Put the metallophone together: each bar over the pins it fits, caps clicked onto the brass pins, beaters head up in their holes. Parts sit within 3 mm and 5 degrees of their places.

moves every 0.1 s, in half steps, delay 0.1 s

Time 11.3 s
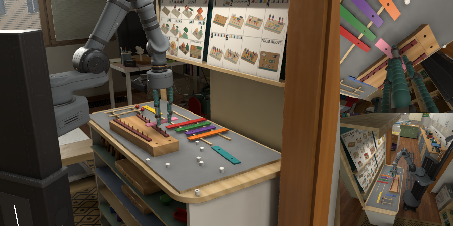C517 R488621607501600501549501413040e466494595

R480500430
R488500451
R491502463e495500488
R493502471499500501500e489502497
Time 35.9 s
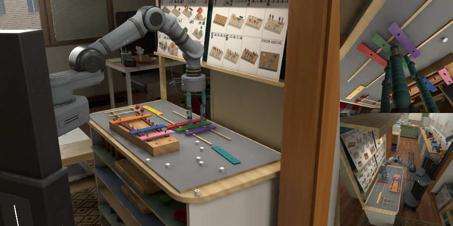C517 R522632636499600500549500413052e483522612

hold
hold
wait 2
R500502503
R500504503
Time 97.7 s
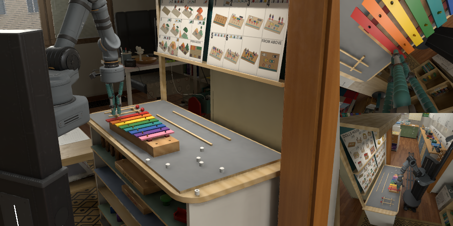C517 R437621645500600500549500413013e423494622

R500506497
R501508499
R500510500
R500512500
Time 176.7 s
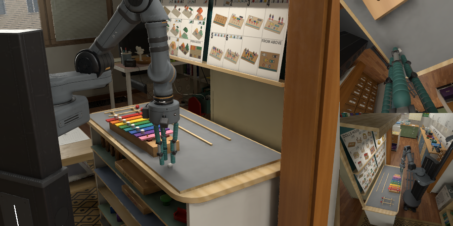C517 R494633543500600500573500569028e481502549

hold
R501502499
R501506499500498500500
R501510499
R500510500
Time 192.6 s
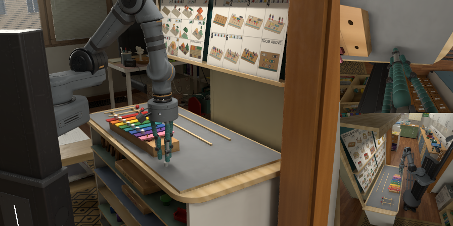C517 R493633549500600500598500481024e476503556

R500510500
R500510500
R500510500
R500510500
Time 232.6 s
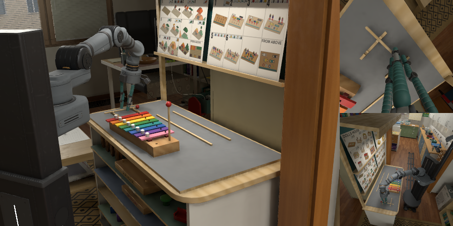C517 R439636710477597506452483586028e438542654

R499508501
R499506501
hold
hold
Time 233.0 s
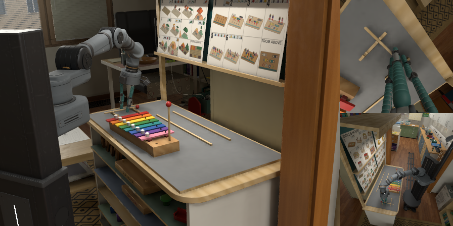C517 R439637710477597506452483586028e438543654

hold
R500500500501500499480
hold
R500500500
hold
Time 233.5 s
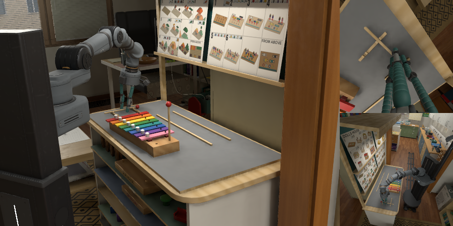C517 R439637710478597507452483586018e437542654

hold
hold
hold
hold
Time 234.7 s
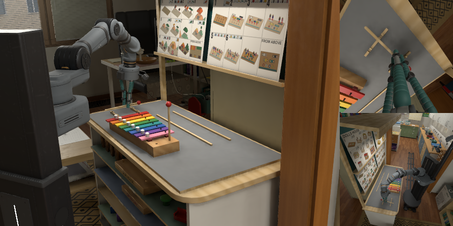C517 R442630705490599504459493591013e433530652

R527462438486516470500e456438483
R529464428486518470500e454442479
R528462424486518470500
R531462421486516470500
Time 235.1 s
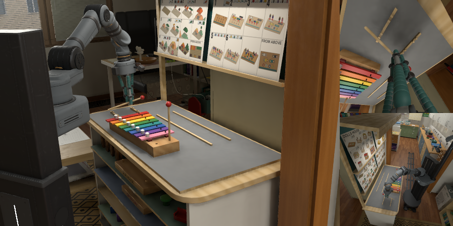C517 R448623692510599496470507595013e426519648

R534462418488516468500
R533462417488518468500
R531462415488518468500
R534462415489516467500
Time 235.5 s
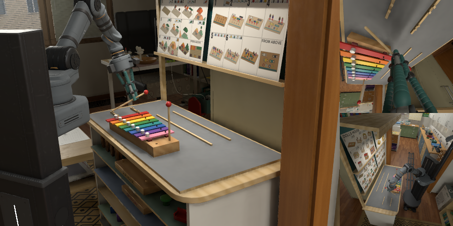C517 R456613672533593485487520597013e418506640

R534464413489516467500
R532464412489518467500
R532464412491518465500
R533464411491518465500
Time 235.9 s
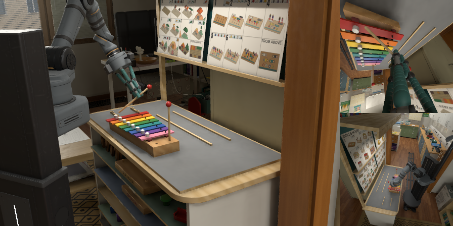C517 R463605653552581475505527596013e413501635

R532466410492518467500
R530470411492516467500
R530474411493516466500
R529476410495518467500
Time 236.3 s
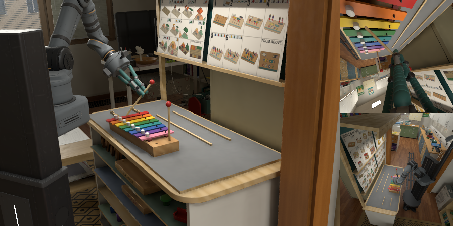C517 R469599636565567465521528594013e412499632

R528480408495518467500
R528484408496518466500
R523490409496518466500
R522496408498518467500
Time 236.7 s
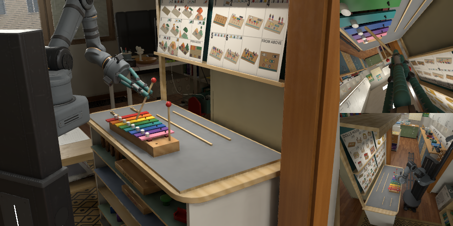C517 R476595613575547454541521588013e416503636

R522502405498520467500e541554525
R522508402499520469500
R518514403500518467500e558578502
R518520406500518470500e559582482
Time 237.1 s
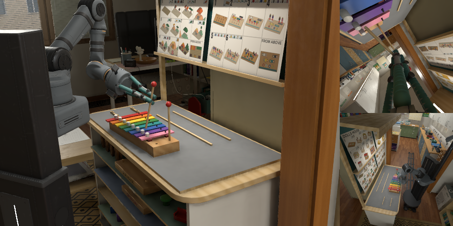C517 R481597592577528443557510581013e427517639

R512522417500516476500e558574480
R509520435501510483500e549556480
R508514458502506490500e538536485
R503508476500504494500
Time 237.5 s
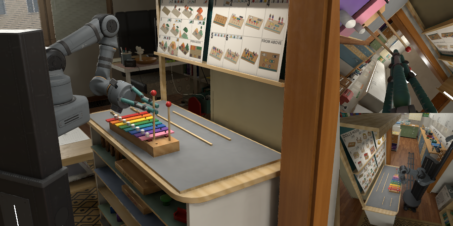C517 R483600578575518436565500576013e438530635

hold
hold
R500500500
hold
hold
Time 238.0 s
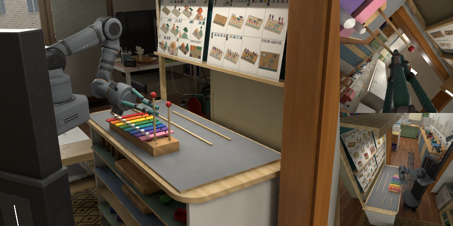C517 R484601577575517436565500576013e439532635

R501502499
R504506496
R506508495
R504508496
R501506499
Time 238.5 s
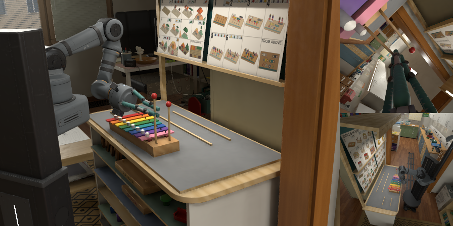C517 R484602576575517435565500576013e441533634

R500506500
R500506500
R501506501
R500508500
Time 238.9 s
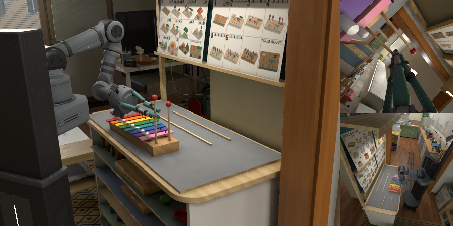C517 R485603576575517436565500576013e441534635

R500508500
R500508500
R499510501
R497512500499500499500
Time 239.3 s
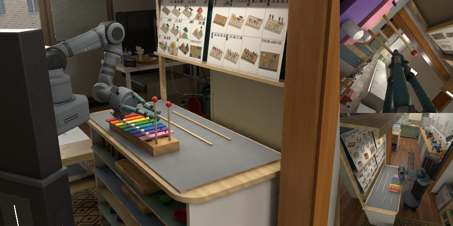C517 R485605576575517435565500576013e441537635

R497512500
R500512500
R500512500500500500500
R499510499
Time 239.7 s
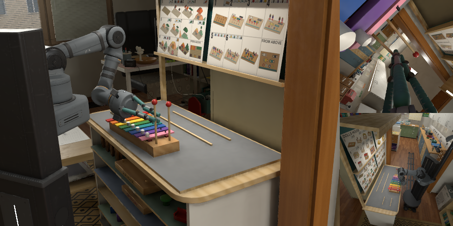C517 R484608576575515435565500576013e442541636

R497510500
R499512501497500500500
R499512501
R500512500
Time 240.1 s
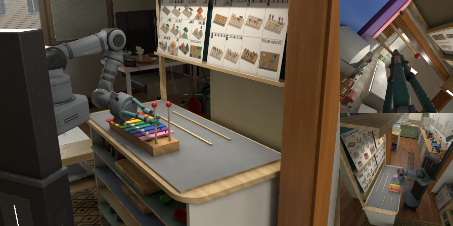C517 R484611576575514436565500576013e442545637

R499510499
R499506499
R500500500
hold
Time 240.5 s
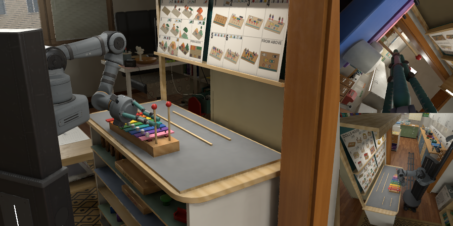C517 R484612576575513436565499576013e442546637

hold
R499500499500500500500
hold
R500500500
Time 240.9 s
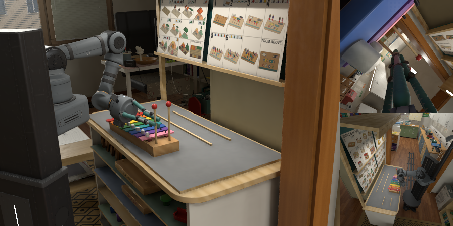C517 R484612576575514436565500576013e442546637

R500500500500500500515
hold
hold
hold
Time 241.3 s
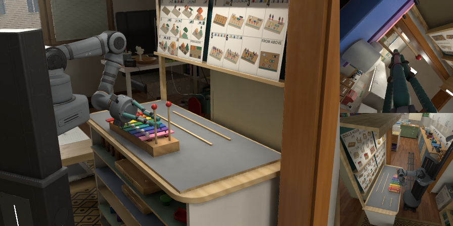C517 R484612576575514436565499576018e442546637

hold
hold
hold
hold
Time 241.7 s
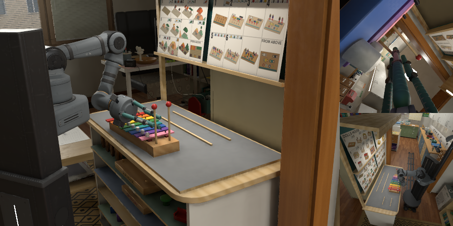C517 R484612576575514436565500576029e442546637

hold
R490498509500500500528
R476496519
R464490529
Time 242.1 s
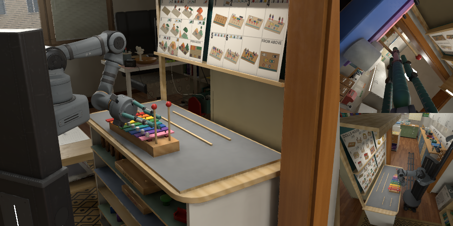C517 R483611578575514436565499576031e438545639

R458482535
R454462539
R454444539
R463442531
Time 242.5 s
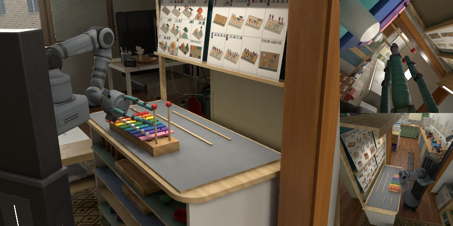C517 R474607584576514436565499576057e426539643

R476450521
R488466514
R493480507
hold
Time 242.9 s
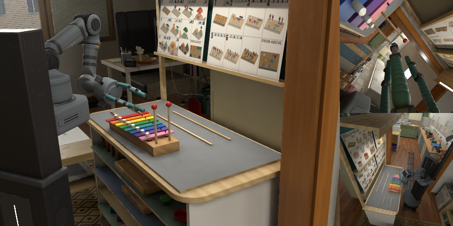C517 R468596590575515436565499576057e415526643

hold
hold
hold
hold
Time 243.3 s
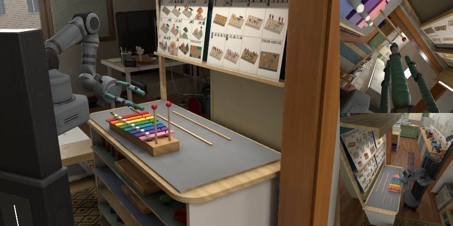C517 R468595590575514436565499576057e415526644

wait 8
R500498500
hold
R500500500
hold
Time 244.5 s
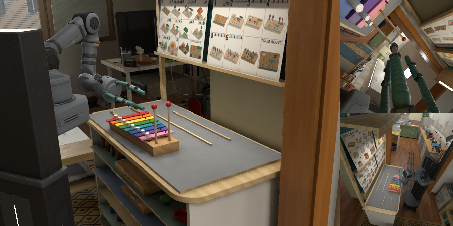C517 R468595590575514436565499576057e415526644

done
